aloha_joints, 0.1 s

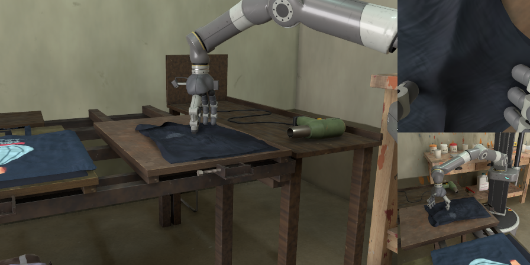R joints 17 65 -26 49 1 82 29, 718 -352 26, 0 -2 -100, 0 -100 2, 112, tips 0 -69 176, 30 67 178, 0 67 178, -30 67 178. Torso joints 586. Camera 336 964 302, 28 -94 -22, -96 -28 0
[0.301, 1.139, -0.458, 0.850, 0.014, 1.436, 0.504, 0.74, 0.000, -0.069, 0.176, 0.030, 0.067, 0.178, 0.000, 0.067, 0.178, -0.030, 0.067, 0.178, 0.586]

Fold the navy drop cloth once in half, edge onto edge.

[0.301, 1.141, -0.458, 0.849, 0.015, 1.434, 0.505, 0.74, 0.000, -0.069, 0.176, 0.030, 0.067, 0.178, 0.000, 0.067, 0.179, -0.030, 0.067, 0.179, 0.586]
